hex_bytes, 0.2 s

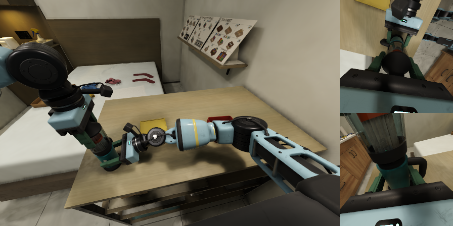R -241 411 212, -94 27 -22, -23 1 97, 61. L -237 284 213, 0 100 0, 24 0 -97, 61. Base. Camera 468, 0 67 74, 100 0 0

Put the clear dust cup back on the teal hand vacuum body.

80080080080080080092D8057FF83A80080080090D800800800
